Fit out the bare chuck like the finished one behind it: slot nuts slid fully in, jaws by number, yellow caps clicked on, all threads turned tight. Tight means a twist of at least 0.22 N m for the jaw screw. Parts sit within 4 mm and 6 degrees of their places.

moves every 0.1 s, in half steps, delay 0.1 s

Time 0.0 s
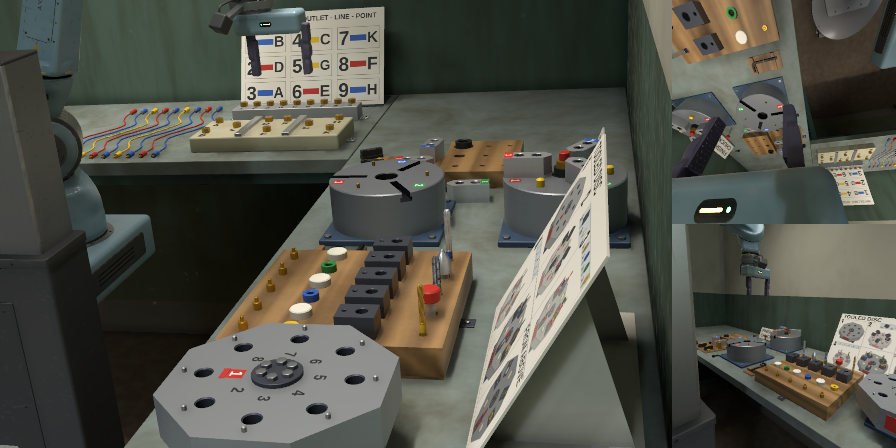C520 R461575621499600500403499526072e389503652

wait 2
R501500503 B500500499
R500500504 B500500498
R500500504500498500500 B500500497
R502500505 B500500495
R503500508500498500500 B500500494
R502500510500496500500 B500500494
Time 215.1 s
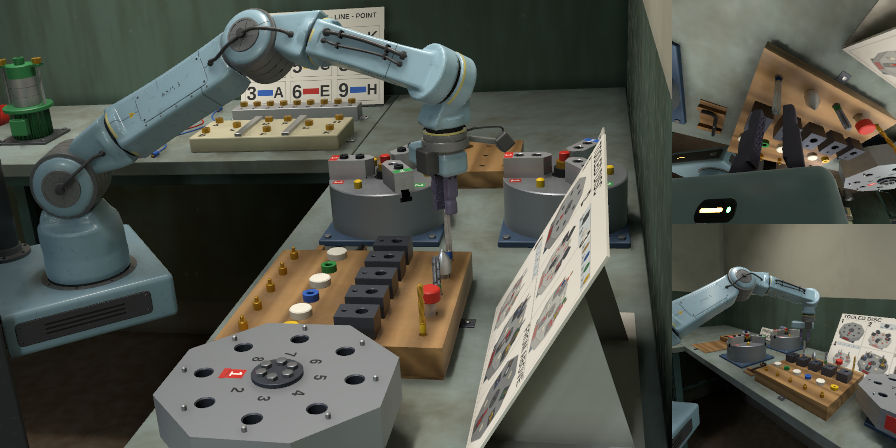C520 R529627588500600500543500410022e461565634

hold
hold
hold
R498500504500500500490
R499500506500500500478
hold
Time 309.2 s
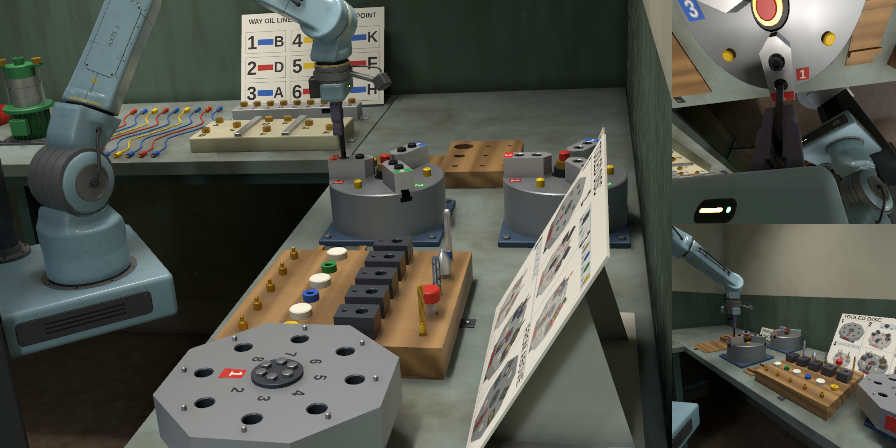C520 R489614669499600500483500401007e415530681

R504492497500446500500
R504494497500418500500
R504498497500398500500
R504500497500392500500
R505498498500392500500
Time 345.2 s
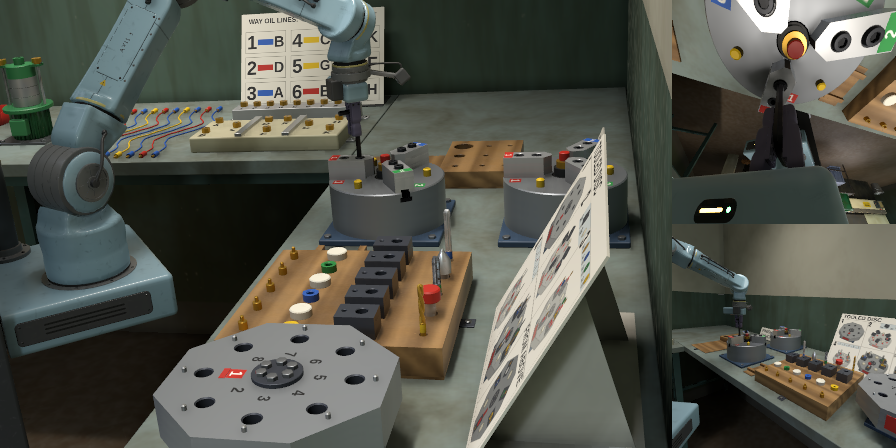C520 R496615667499600499522499402007e422540692

R499502506500608500500
R500502504501590498500
R501502503501566498500e511548546
R501496503500536500500
R502486501498506499500
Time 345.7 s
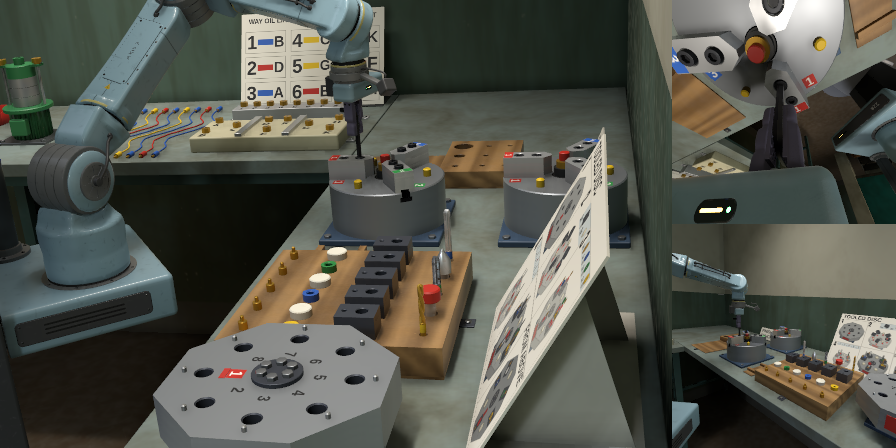C520 R496614668499600500438500421007e424551705

R500484500501478498500
R501490498501458498500
R502494496500438500500
R502496496500418500500
R503498495500404500500
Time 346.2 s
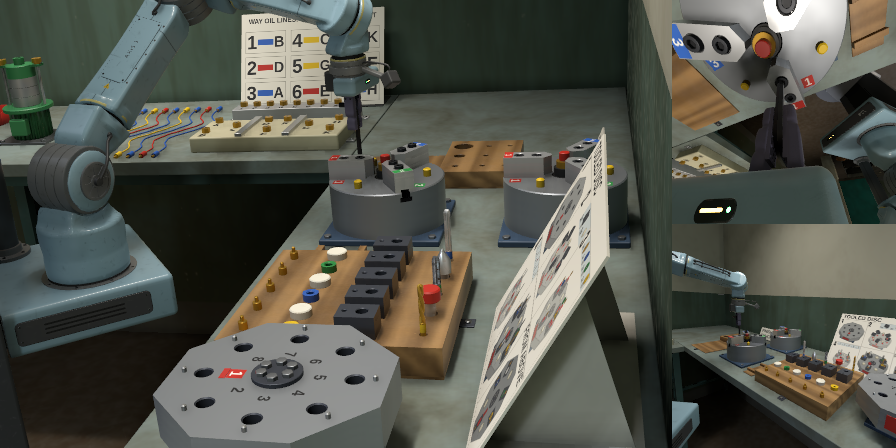C520 R496612668500600500467500406007e422545699

R503500495500396500500
R504500496500392500500
R504498496500390500500
R504498497500388500500
R504500500498390499500
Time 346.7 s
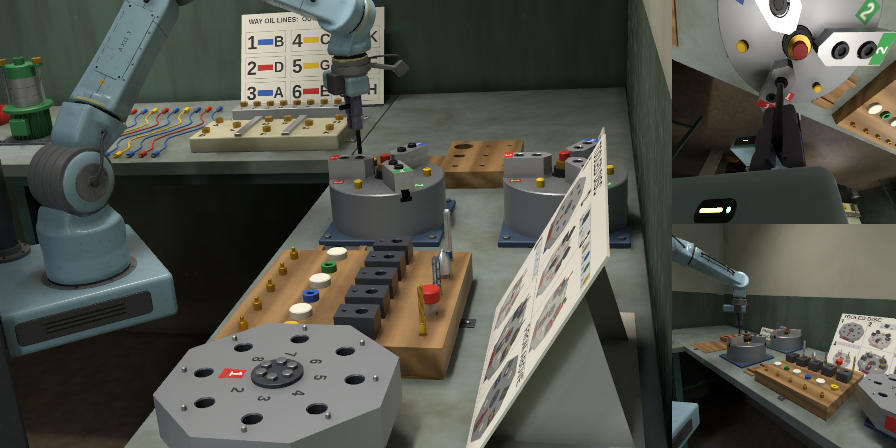C520 R497612666500600500554500416007e421537688

R506500501498390499500
R505498503500388500500
R504498502500390500500
R503498504500388500500
R504500506500388500500
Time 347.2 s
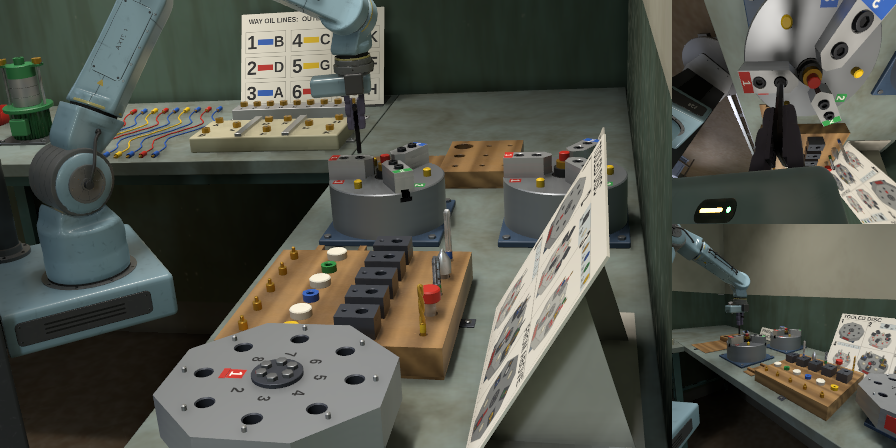C520 R498612667501600500599499516007e422531673

R502500505498388499500
R500500504498388499500
R500498504500388500500
R499500506500388500500
R497500505498388499500
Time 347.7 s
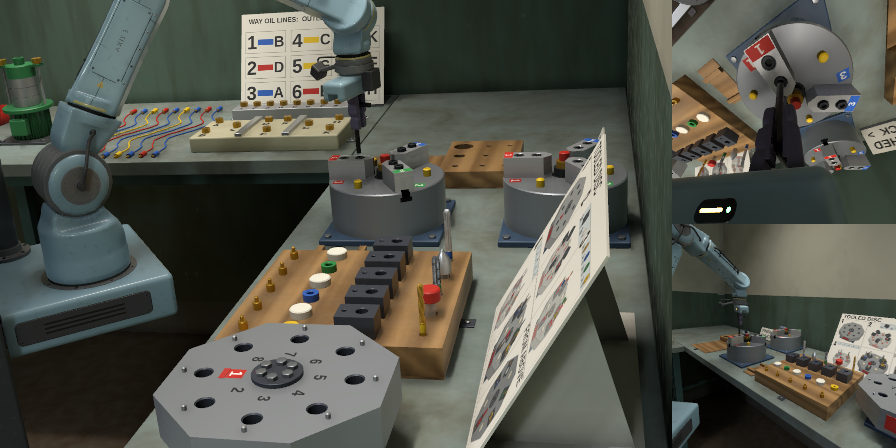C520 R499612668501600500544500590007e423529666

R496500504498390499500
R496500503500388500500
R495500502500390500500
R493498501498394499500
R493498501498394499500
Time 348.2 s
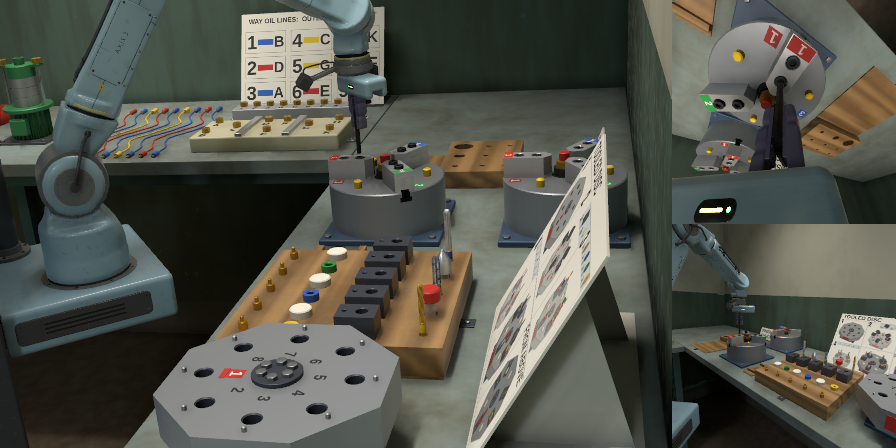C520 R498612669500600500443500582007e423528659

R496500500500396500500
R496500498500394500500
R496500496500392500500
R496500496500396500500
R498500495500398500500
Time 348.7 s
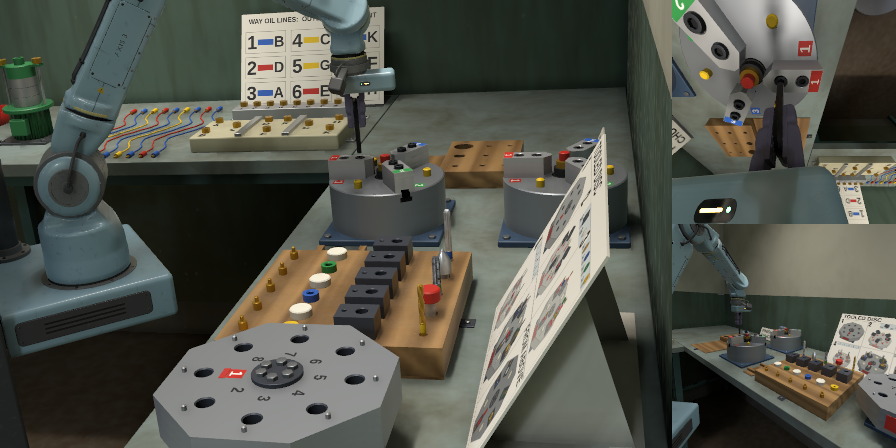C520 R496612669500600500401500485007e424527651

R497500496500404500500
R497500496500422500500
R499500497500444500500
R501506498500468500500
R501510498500486500500
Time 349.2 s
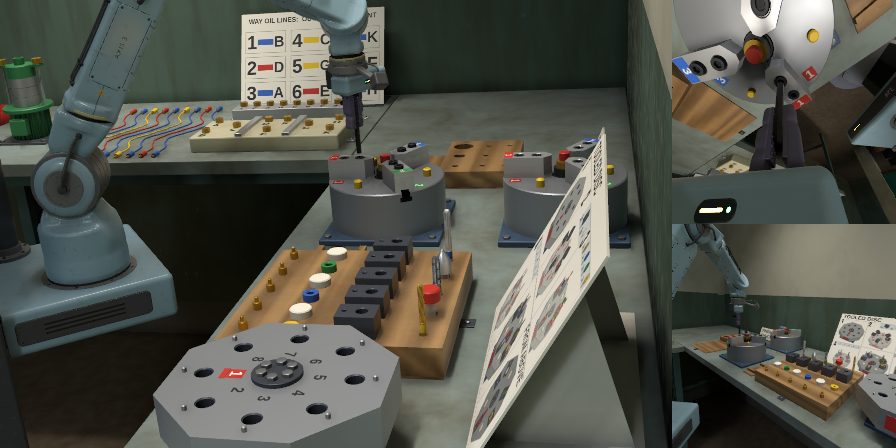C520 R496612668500600500433500425007e424527647

R500510500500496500500
R500508500
R500508500500502500500
R500508500500504500500
R500506500500504500500
